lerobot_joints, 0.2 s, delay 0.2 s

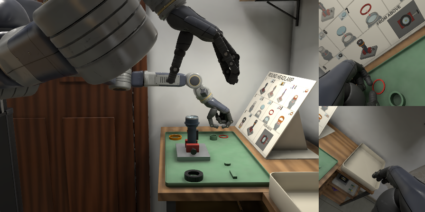R joints 41 103 -54 112 79 -106 67, 433 -130 316, 0 0 -100, 100 0 0, 96, tips 15 -12 123, 21 106 124, 4 106 125, -13 107 122, -28 104 102. L joints 66 73 -84 61 74 -50 -3, 595 478 38, -1 0 -100, -100 -5 1, 4, tips 17 -33 106, 18 -61 108, 6 -44 75, -10 -40 66, -21 -39 60. Torso joints 544. Base. Camera 357 -712 372, -1 98 -19, 100 1 -2
{"right_j1.pos": 41.3, "right_j2.pos": 102.5, "right_j3.pos": -54.5, "right_j4.pos": 111.6, "right_j5.pos": 79.2, "right_j6.pos": -105.8, "right_j7.pos": 66.6, "right_grip.pos": 100, "right_thumb_x.pos": 14.9, "right_thumb_y.pos": -12.0, "right_thumb_z.pos": 123.1, "right_index_x.pos": 21.1, "right_index_y.pos": 105.7, "right_index_z.pos": 124.2, "right_middle_x.pos": 3.9, "right_middle_y.pos": 106.3, "right_middle_z.pos": 125.3, "right_ring_x.pos": -12.5, "right_ring_y.pos": 106.7, "right_ring_z.pos": 121.6, "right_little_x.pos": -28.2, "right_little_y.pos": 104.4, "right_little_z.pos": 102.2, "left_j1.pos": 65.9, "left_j2.pos": 73.4, "left_j3.pos": -84.0, "left_j4.pos": 61.3, "left_j5.pos": 74.2, "left_j6.pos": -50.4, "left_j7.pos": -2.8, "left_grip.pos": 4, "left_thumb_x.pos": 17.3, "left_thumb_y.pos": -33.4, "left_thumb_z.pos": 106.4, "left_index_x.pos": 18.2, "left_index_y.pos": -60.7, "left_index_z.pos": 107.8, "left_middle_x.pos": 6.0, "left_middle_y.pos": -43.5, "left_middle_z.pos": 74.7, "left_ring_x.pos": -10.5, "left_ring_y.pos": -39.9, "left_ring_z.pos": 65.9, "left_little_x.pos": -21.0, "left_little_y.pos": -39.2, "left_little_z.pos": 59.6, "t1.pos": 544.2, "forward.pos": 0.0, "left.pos": 0.0, "turn_left.pos": 0.0}

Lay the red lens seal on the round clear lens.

{"right_j1.pos": 41.3, "right_j2.pos": 102.5, "right_j3.pos": -54.5, "right_j4.pos": 111.6, "right_j5.pos": 79.2, "right_j6.pos": -105.8, "right_j7.pos": 66.6, "right_grip.pos": 100, "right_thumb_x.pos": 14.9, "right_thumb_y.pos": -12.0, "right_thumb_z.pos": 123.1, "right_index_x.pos": 21.1, "right_index_y.pos": 105.6, "right_index_z.pos": 124.2, "right_middle_x.pos": 3.9, "right_middle_y.pos": 106.3, "right_middle_z.pos": 125.3, "right_ring_x.pos": -12.6, "right_ring_y.pos": 106.7, "right_ring_z.pos": 121.6, "right_little_x.pos": -28.2, "right_little_y.pos": 104.3, "right_little_z.pos": 102.2, "left_j1.pos": 65.4, "left_j2.pos": 71.2, "left_j3.pos": -84.3, "left_j4.pos": 59.9, "left_j5.pos": 73.4, "left_j6.pos": -48.5, "left_j7.pos": -4.2, "left_grip.pos": 4, "left_thumb_x.pos": 17.3, "left_thumb_y.pos": -33.2, "left_thumb_z.pos": 106.6, "left_index_x.pos": 18.2, "left_index_y.pos": -60.9, "left_index_z.pos": 107.8, "left_middle_x.pos": 5.9, "left_middle_y.pos": -43.5, "left_middle_z.pos": 74.8, "left_ring_x.pos": -10.6, "left_ring_y.pos": -39.9, "left_ring_z.pos": 65.9, "left_little_x.pos": -20.5, "left_little_y.pos": -39.3, "left_little_z.pos": 59.6, "t1.pos": 544.2, "forward.pos": 0.0, "left.pos": 0.0, "turn_left.pos": 0.0}
